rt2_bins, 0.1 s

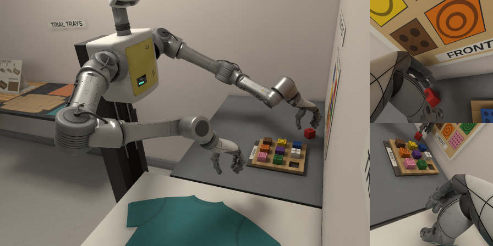R 584 -267 912, -2 0 -100, 76 64 -1, 38, tips 14 24 134, 25 78 136, 7 78 136, -11 79 131. L 828 188 867, 3 1 -100, -88 -48 -3, 50, tips 13 -18 134, 25 -83 135, 6 -84 136, -11 -84 131. Base. Camera 831 -1017 1528, -41 78 -47, 91 41 -11

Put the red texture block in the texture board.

0 128 128 128 128 128 128 161 128 128 128 128 128 128 128 128 128 128 128 128 130 139 127 127 128 137 132 128 128 128 128 128 128 128 128 128 128 128 128 128 128 128
